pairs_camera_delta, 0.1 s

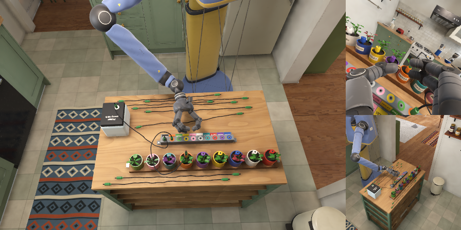R 89 80 1144, 26 90 -35, -88 7 -48, 24, tips 0 -24 158, 15 22 160, -15 23 160. Base. Camera 2071, -4 -50 -87

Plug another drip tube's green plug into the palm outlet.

position x=+27 y=-20 z=+10 rotation rx=-0.9 ry=-19.6 rz=-0.8 grip=+1 thumb thumb_x=+0 thumb_y=+0 thumb_z=+0 index index_x=+0 index_y=+0 index_z=+0 middle middle_x=+0 middle_y=+0 middle_z=+0 | base forward=+0 left=+0 turn_left=+0.0
